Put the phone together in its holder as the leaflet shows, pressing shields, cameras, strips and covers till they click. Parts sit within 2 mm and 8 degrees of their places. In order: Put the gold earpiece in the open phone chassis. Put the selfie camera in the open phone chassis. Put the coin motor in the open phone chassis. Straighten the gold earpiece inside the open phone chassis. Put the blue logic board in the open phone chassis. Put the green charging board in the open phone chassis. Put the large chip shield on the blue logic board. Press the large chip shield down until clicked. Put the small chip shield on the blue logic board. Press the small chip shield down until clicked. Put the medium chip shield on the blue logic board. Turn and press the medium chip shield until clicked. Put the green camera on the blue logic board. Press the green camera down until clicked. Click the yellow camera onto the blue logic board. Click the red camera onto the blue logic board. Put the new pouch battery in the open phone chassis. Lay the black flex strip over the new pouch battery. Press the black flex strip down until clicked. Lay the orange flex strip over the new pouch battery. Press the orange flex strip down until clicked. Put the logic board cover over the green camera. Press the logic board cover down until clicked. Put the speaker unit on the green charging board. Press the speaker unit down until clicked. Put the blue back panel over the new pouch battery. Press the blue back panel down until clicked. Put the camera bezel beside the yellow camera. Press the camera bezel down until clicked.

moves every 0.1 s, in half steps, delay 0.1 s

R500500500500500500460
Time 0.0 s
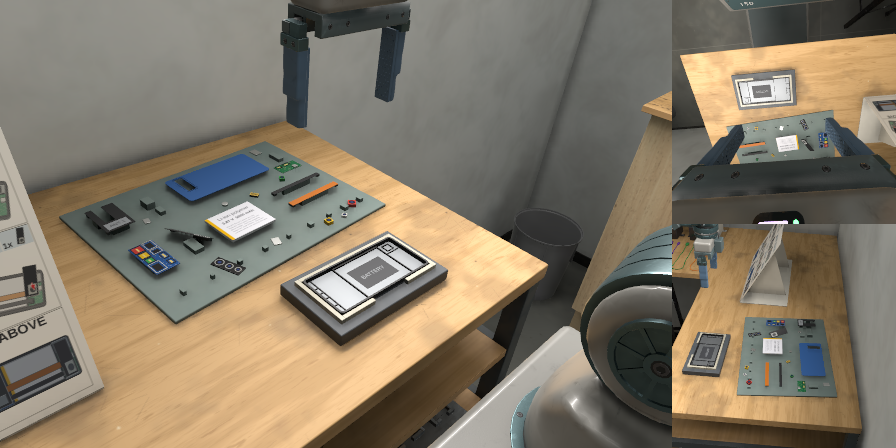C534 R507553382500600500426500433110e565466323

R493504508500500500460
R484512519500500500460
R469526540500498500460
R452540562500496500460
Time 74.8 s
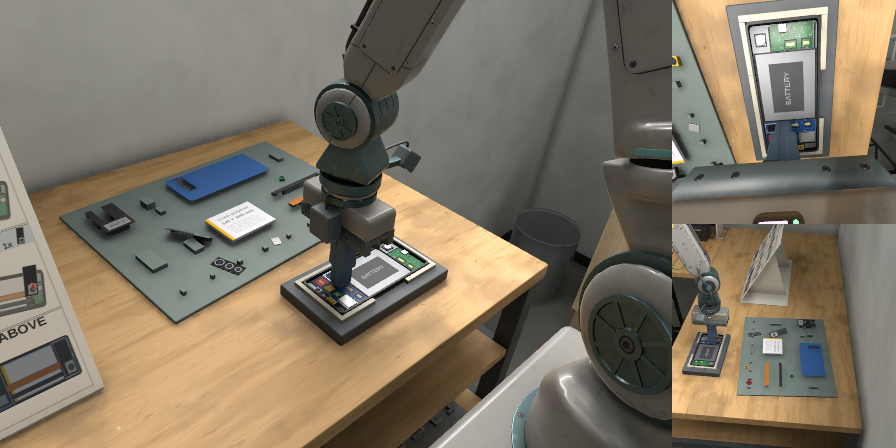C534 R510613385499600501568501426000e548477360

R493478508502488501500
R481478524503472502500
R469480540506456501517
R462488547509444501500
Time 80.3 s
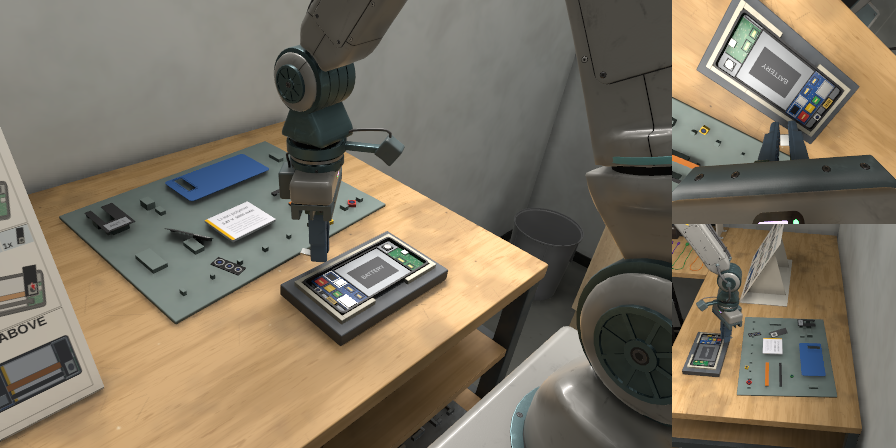C534 R505609392508599492475495403011e538480360

R523504474500564488500
R523504474500558488500
R517504480499546490500
R513506487500532493500
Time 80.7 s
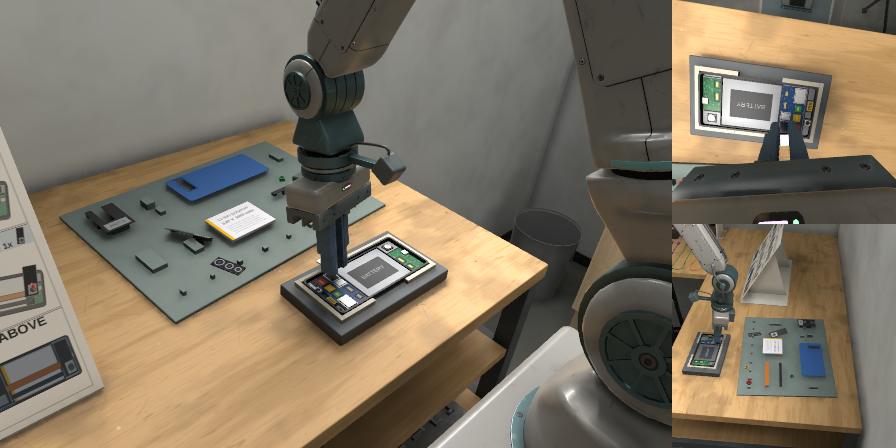C534 R509609387512598487435498424011e537479357

R507506492500518496500
R502504497
R500502500500502500500
hold
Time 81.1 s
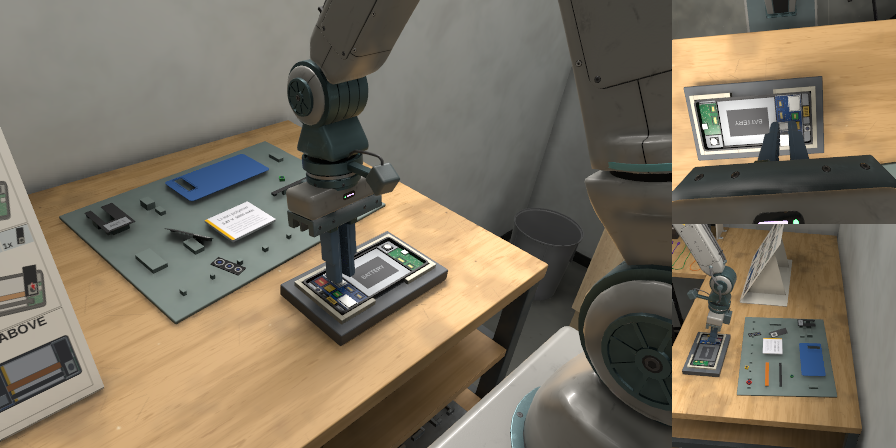C534 R511611385513598486427500432011e536480357

hold
hold
R500502500
R500504500
R500506500
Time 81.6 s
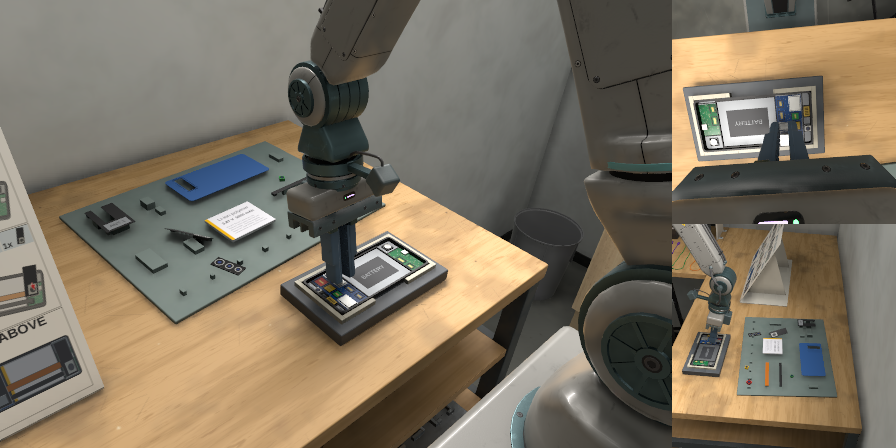C534 R511611385513598486426500432011e536480357

R500508500
hold
R502504501500500500506
hold
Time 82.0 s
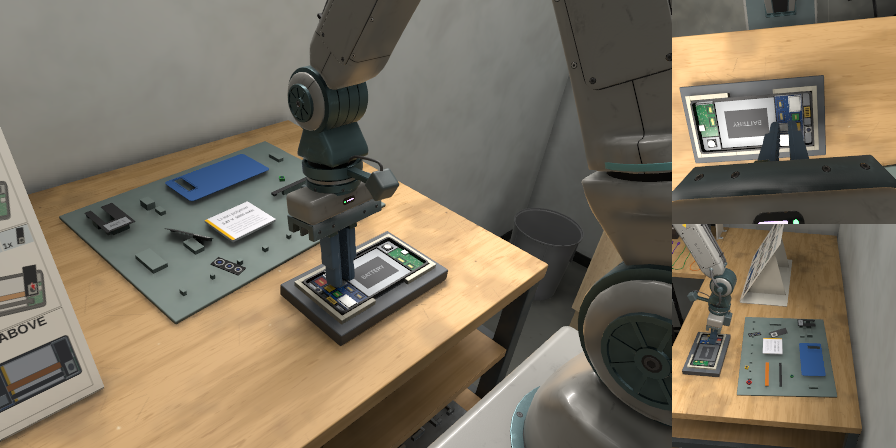C534 R511612385513598486426500432014e535480358

hold
hold
R498498499502500501500
R496496502502500504500
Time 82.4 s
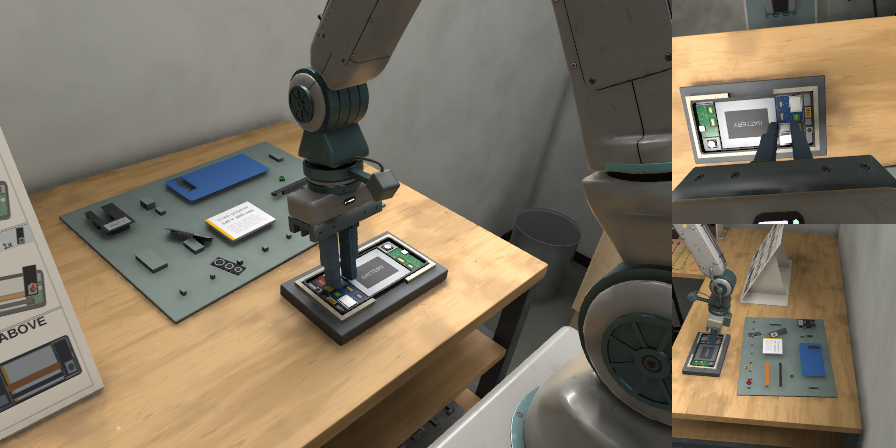C534 R511612385513598486426500432017e535480358

R494494506506500506500
R492496509512500512500
R491498511519500516483
R492500509517500515500
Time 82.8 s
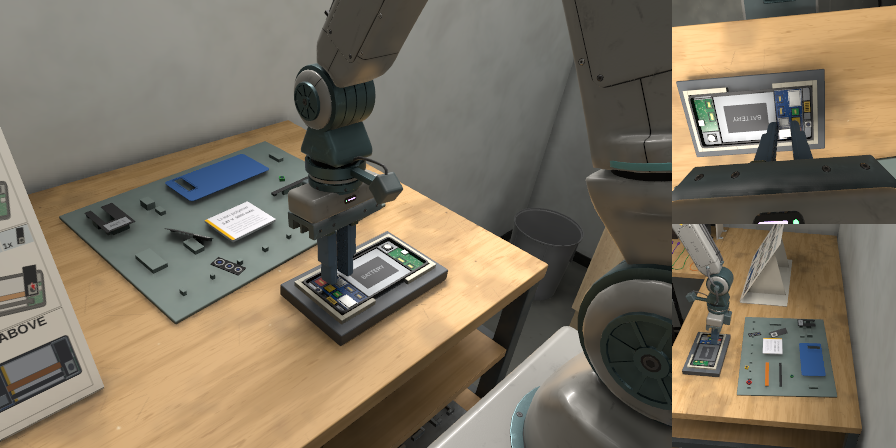C534 R509611387505600494426500432011e538478355

R494504506512500512500
R495512504508500507500
R499520502
R500516500
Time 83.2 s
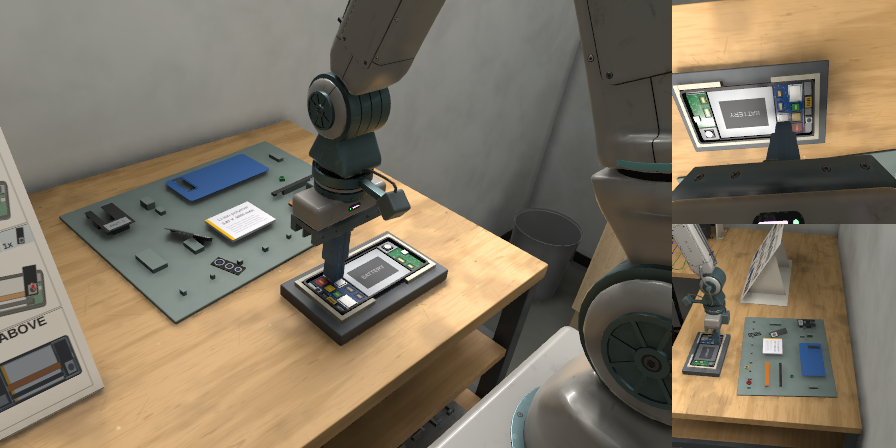C534 R508613388499600501426500432000e538478355

hold
hold
R500520500
R500524500
hold
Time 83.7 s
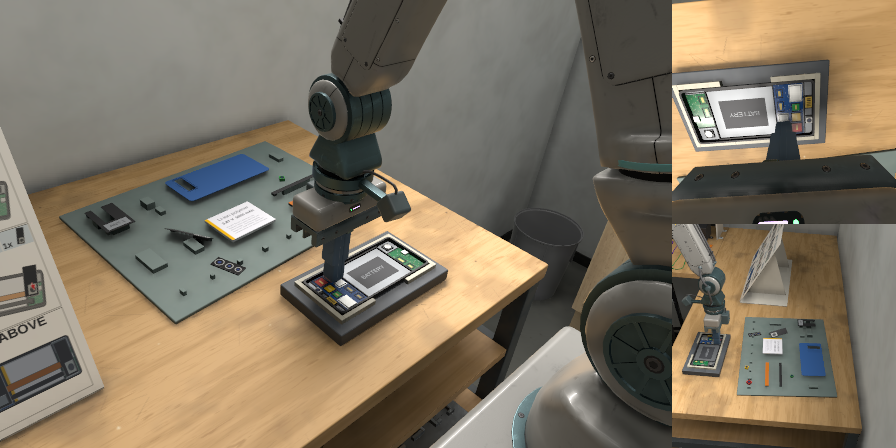C534 R508613388499600501426500432000e538478355

R500524500
hold
hold
R500528500
R500530500
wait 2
R500514500
R500498500
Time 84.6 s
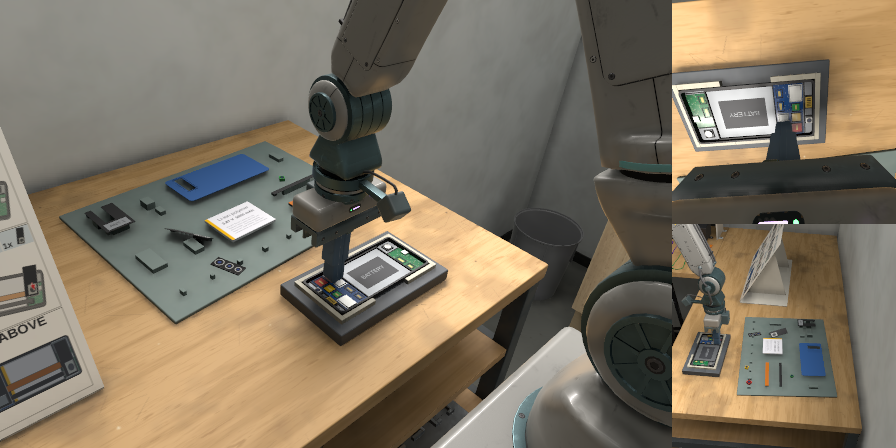C534 R508613388499600501426500432000e538478355

R500488500
R500482500
R495484504
R490488508498500499524
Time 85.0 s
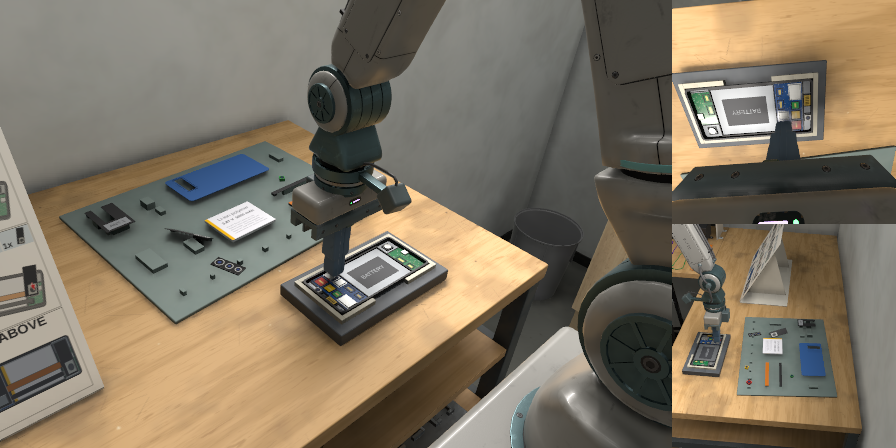C534 R508610388499600500426500432000e540477353

hold
hold
R500500500
hold
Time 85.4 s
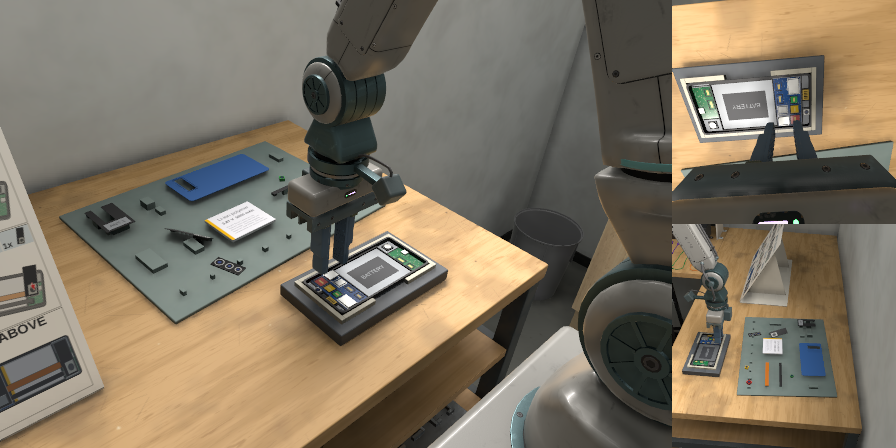C534 R507609389500600500426500432024e540477353

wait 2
R500508500500500500476
R501516498
R500514496
R501506494
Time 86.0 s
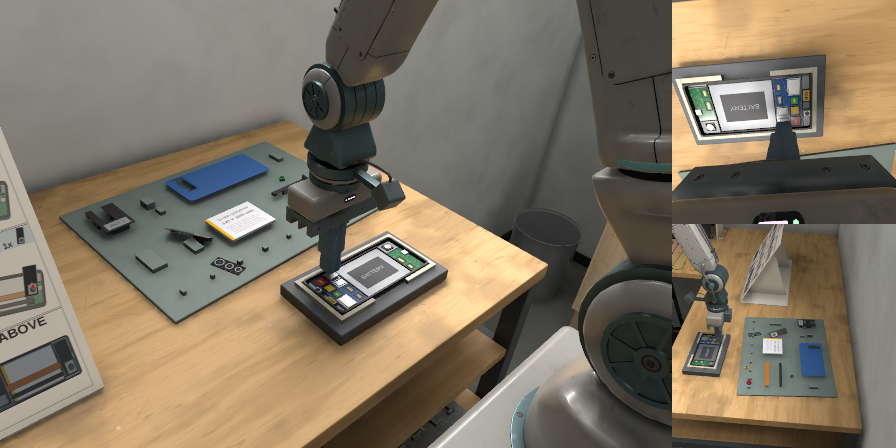C534 R507611389500600500426500432000e538477354

R503502495
R501504498
R500504500
R502502501
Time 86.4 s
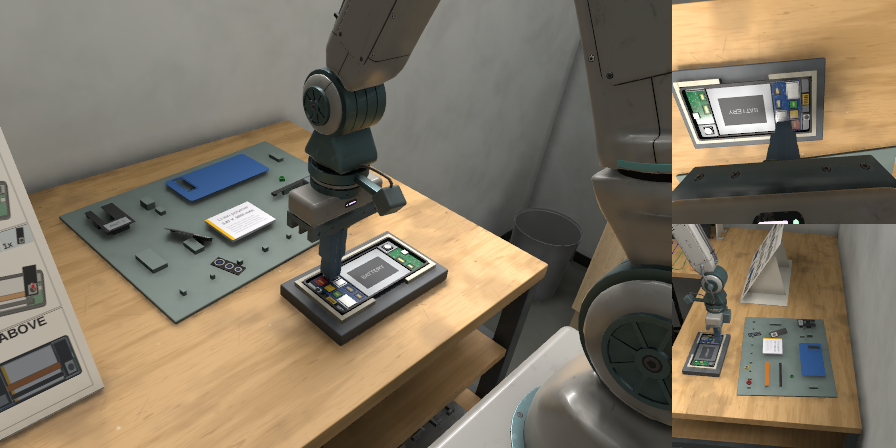C534 R507612388500600500426500432000e538478355

hold
R503500502
R502496501
R500490500
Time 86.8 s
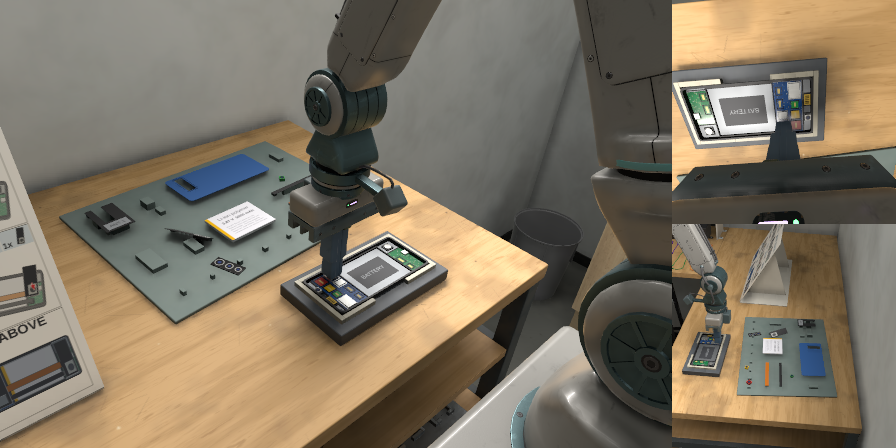C534 R508612388500600500426500432000e539477354

R496486502
R494488506502500501522
R497494505
R499498502
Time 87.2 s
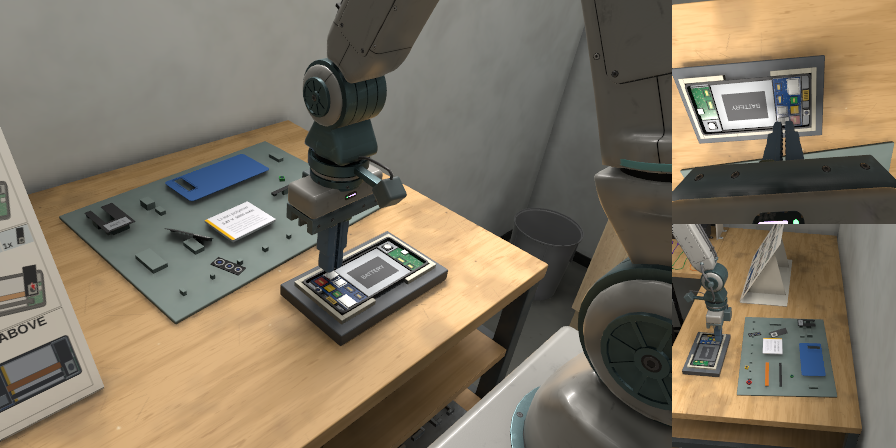C534 R507609389499600500426500432022e539477353

hold
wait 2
R500508500500500500478
R501514498
R502512497
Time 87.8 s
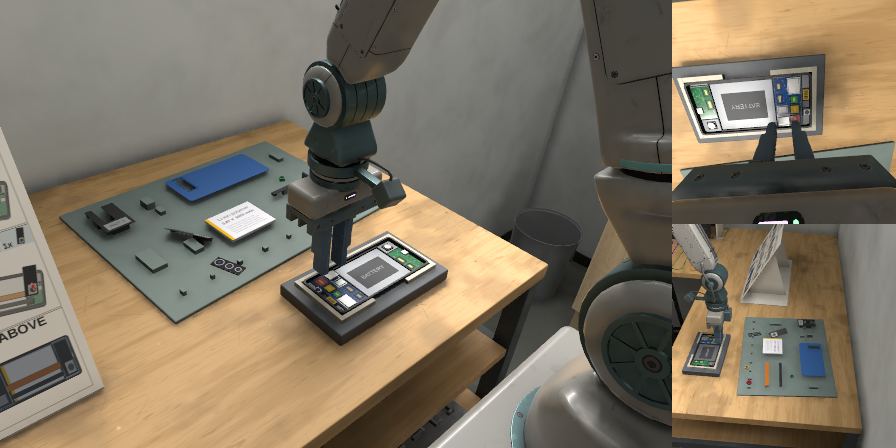C534 R507611389499600500426500432000e539477354

R501506494498502499500
R501504494
R501504498500500500500
hold
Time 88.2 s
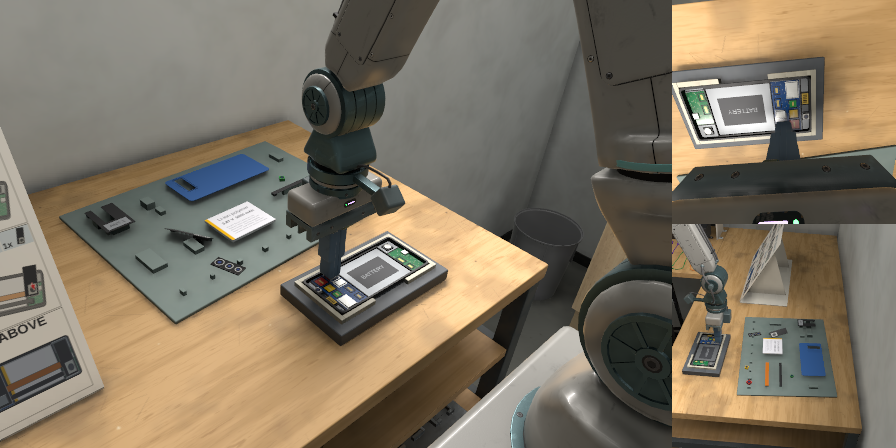C534 R507612388500600500426500433000e538478354

R502500501
R503500502
hold
R502496501
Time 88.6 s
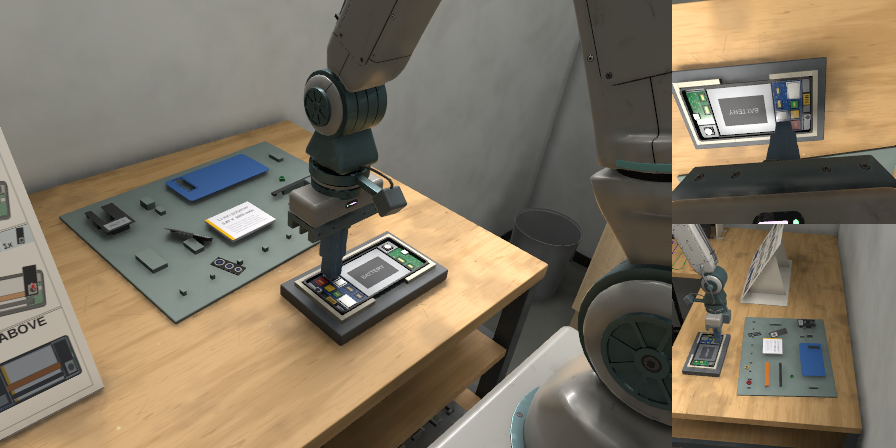C534 R508612388500600500426500433000e538478355

R500490500
R496486502
R494488506500500500522
hold
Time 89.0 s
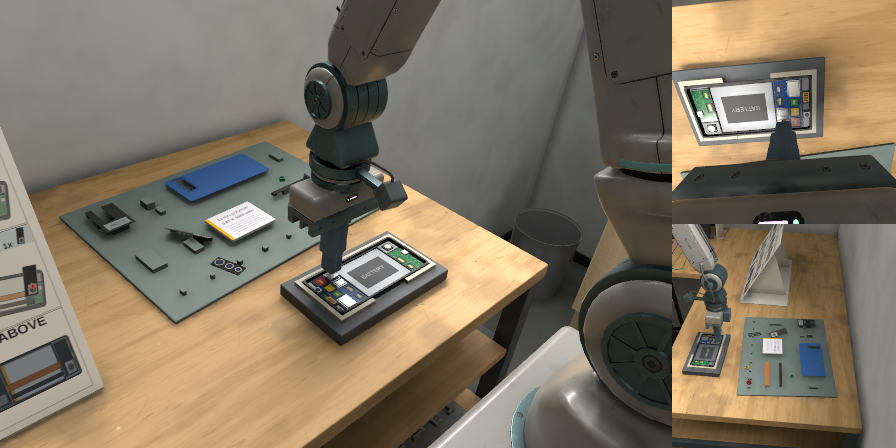C534 R507609389500600500426500433007e539477353

R499498502
R499498502
hold
hold
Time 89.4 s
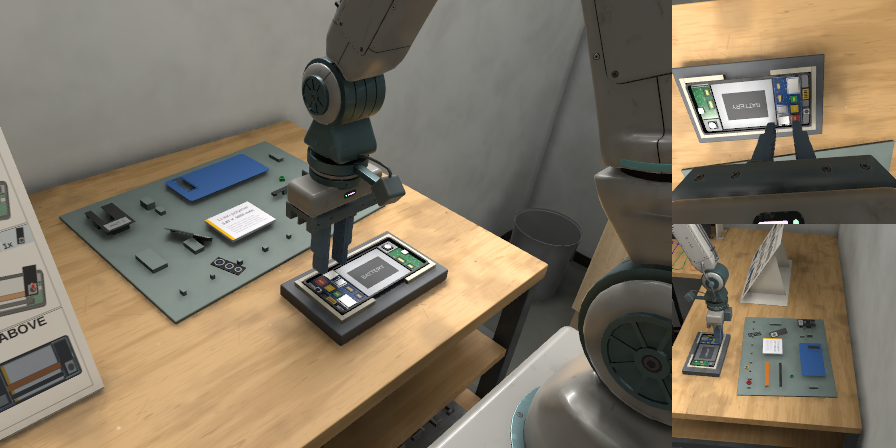C534 R507609389500600500426500433022e539477353

hold
R505504496500500500478
R507510492
R507512492
R505514496
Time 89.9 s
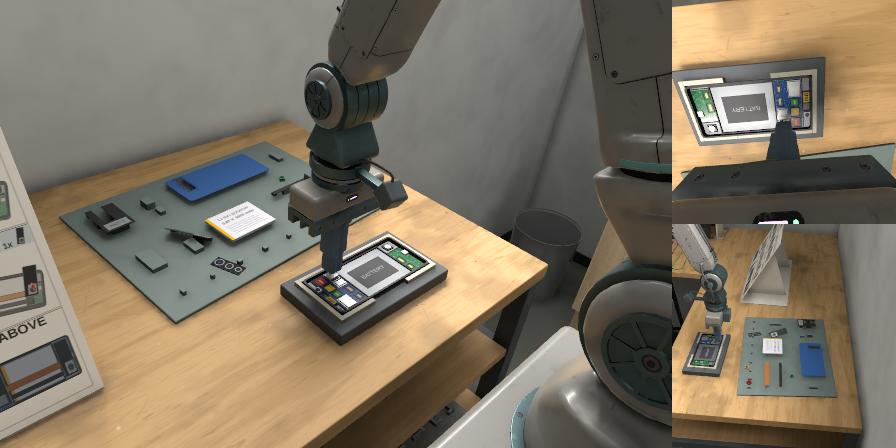C534 R508611388500600500426500433000e539477354

R503518499
R500522500
R500516500
hold
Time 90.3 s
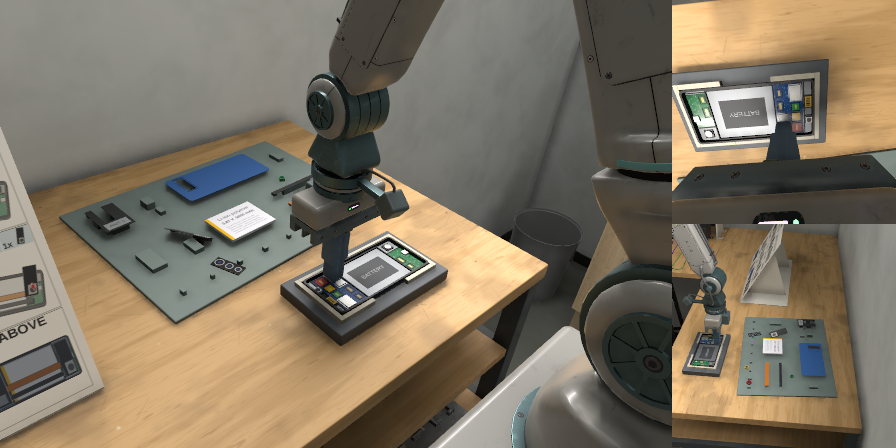C534 R508613388499600500426500433000e538478355

hold
R500520500
R500524500
hold
R500524500
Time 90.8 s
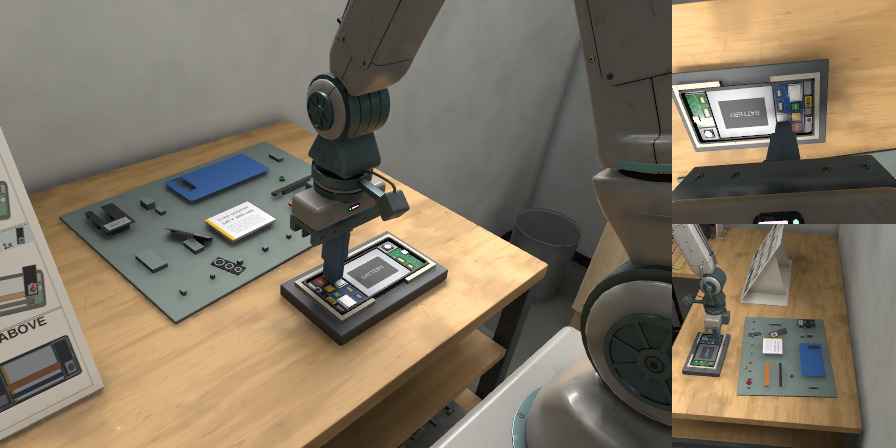C534 R508613388499600500426500433000e538478355

hold
hold
R500530500
R500534500
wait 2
R500516500
R500498500
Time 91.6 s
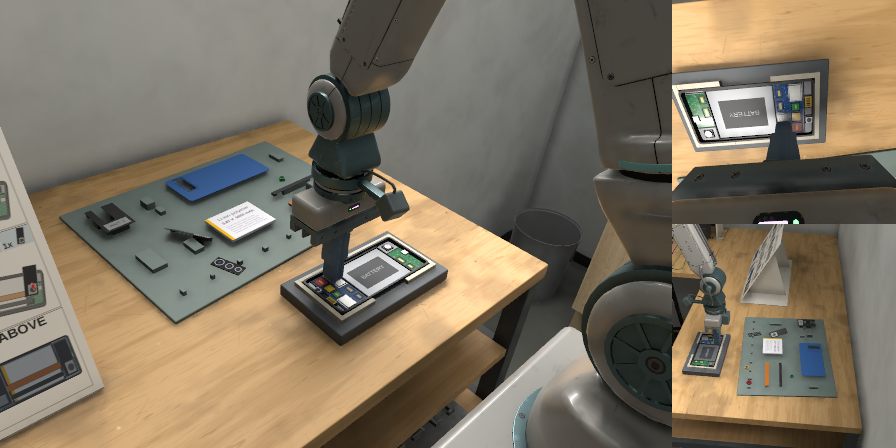C534 R508613388499600500426500433000e538478355

R500492500500504500500
R501490498500510500500
R501490498500524500500
R500492500500540500520
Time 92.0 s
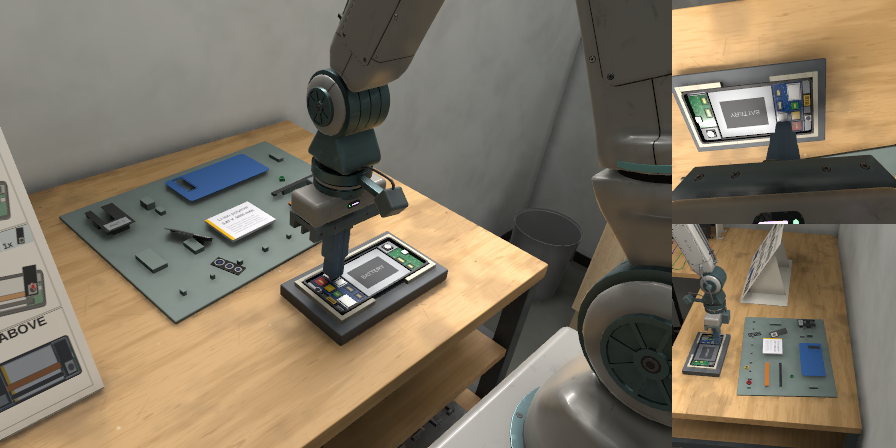C534 R508611388500600500422499437000e539477353

R502494501500554500500
R504494500500562500500
R507496500500564500500
R507498500500566500500
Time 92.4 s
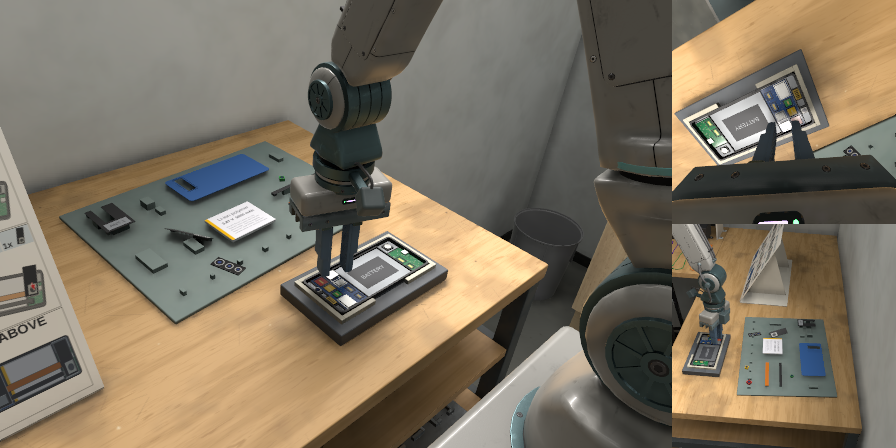C534 R509610388500600500404499473020e537476350

R505500499500566500500
R505500499500566500500
R507500500500566500500
R507500500500566500500
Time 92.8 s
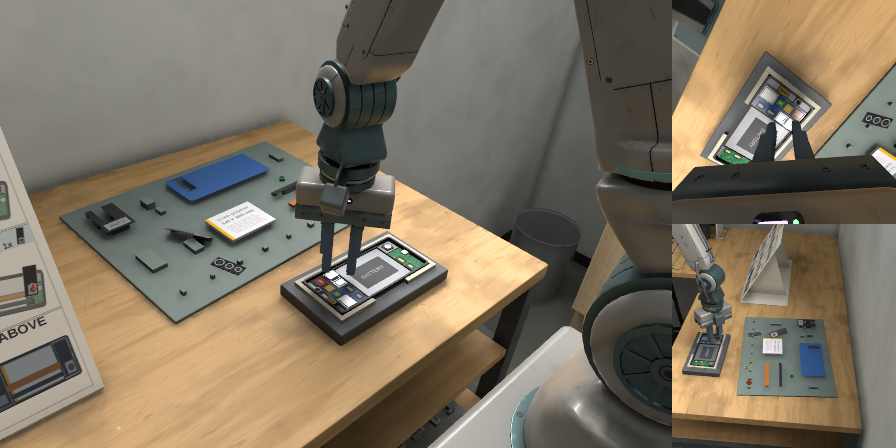C534 R510610388499600500403499522020e535476348

R508500498500564500500
R508500498500558500500
R505500499500546500500
R504502500500532500500
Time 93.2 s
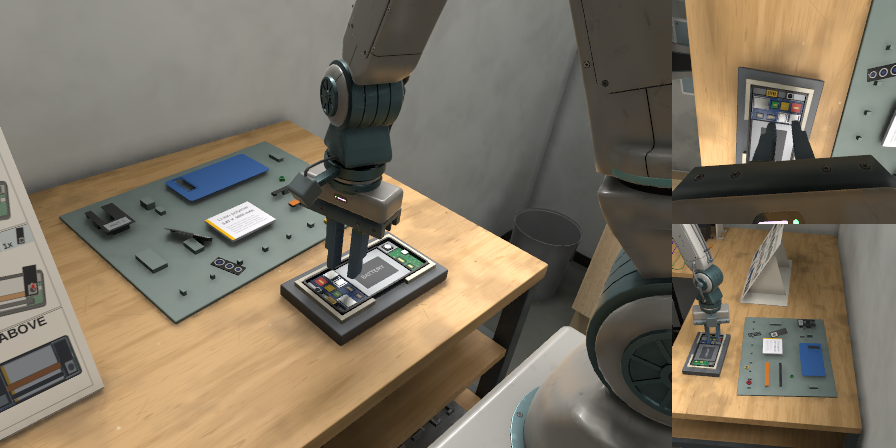C534 R512609388499600500422499563020e534476346

R502502501500518500500
hold
hold
hold
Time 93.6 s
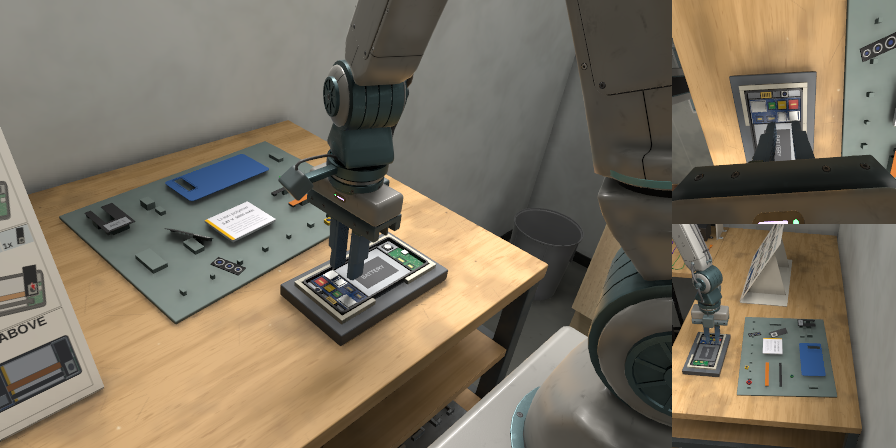C534 R512610388499600500430499572020e533476345

R492506490500498500500
R484512484498496499500
R487514487
R495510497
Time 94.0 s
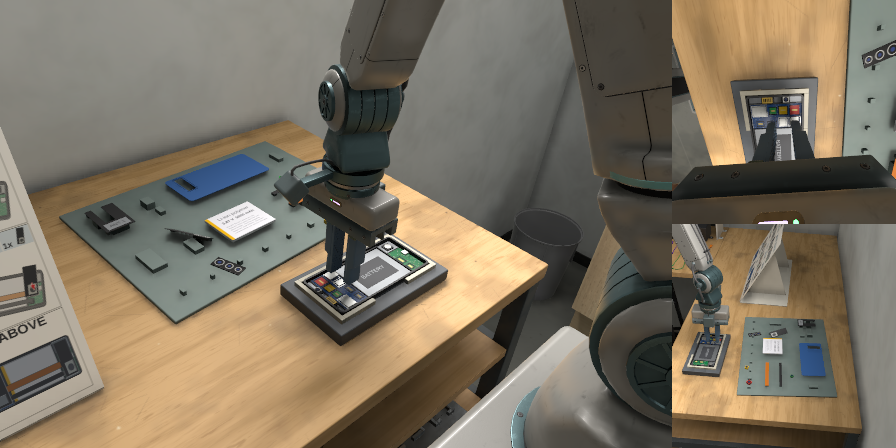C534 R510611386500600499429500570020e531477346

R500506500
R500504500
R500504500
R500504500500496500500
